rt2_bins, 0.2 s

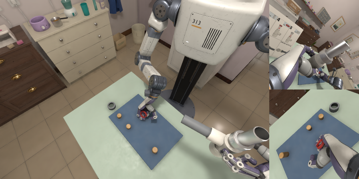R 479 -52 838, 46 62 -63, 33 -78 -53, 22, tips 17 21 107, 17 72 108, 6 43 74, -10 40 66, -22 39 60. L 502 235 1103, -17 -97 -18, -98 14 12, 44, tips 10 -16 124, 23 -74 125, 7 -76 125, -10 -42 56, -22 -41 51. Base. Camera 720 55 1529, -44 -35 -83, -57 82 -4

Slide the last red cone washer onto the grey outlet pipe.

0 127 127 123 104 126 145 197 128 128 128 128 128 128 128 128 128 128 128 128 128 128 128 128 128 128 128 128 128 178 128 128 128 128 128 128 128 128 128 128 128 128 128 128 128 128 128 128
